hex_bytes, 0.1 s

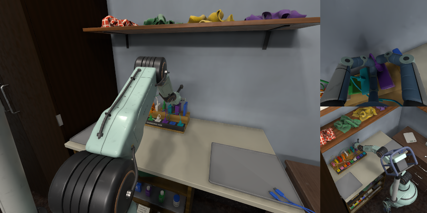R 138 386 1013, 39 45 81, 37 73 -58, 4, tips 0 -5 132, 16 5 132, -8 4 132. Base. Camera 551, 0 40 92, 100 0 0

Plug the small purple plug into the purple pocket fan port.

7F981E800800800800FFF800800800800800800800800800800800800
